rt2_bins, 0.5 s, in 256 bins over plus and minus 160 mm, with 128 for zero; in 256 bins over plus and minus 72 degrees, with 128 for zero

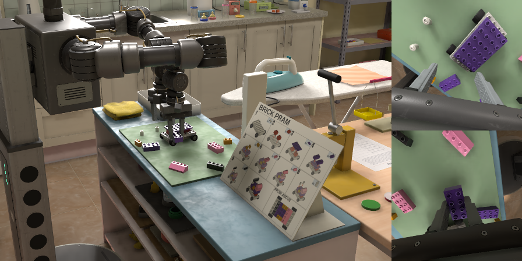R 413 -176 98, 0 -1 -100, -99 17 0, 30. L 432 -36 107, 1 -1 -100, 48 -88 1, 76. Base. Camera -427 -1751 842, 47 80 -38, 86 -51 0

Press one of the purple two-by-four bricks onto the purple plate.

0 202 200 134 128 128 144 213 75 100 91 128 129 198 80 128 128 128
